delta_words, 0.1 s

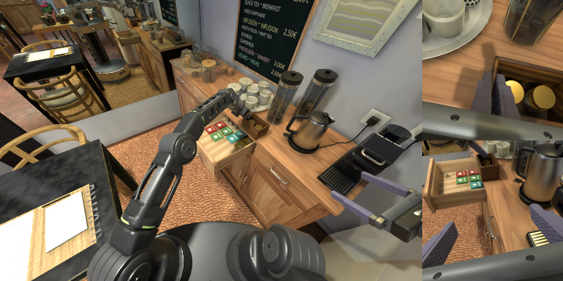R 426 442 188, -29 50 82, 89 -18 43, 110. L 214 578 669, 57 73 37, 54 0 -84, 6. Camera 1511, 0 77 64, 100 0 0

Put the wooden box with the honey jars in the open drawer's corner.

R right 0 tipaway 0 L left 2 up 14 near 1 close 6
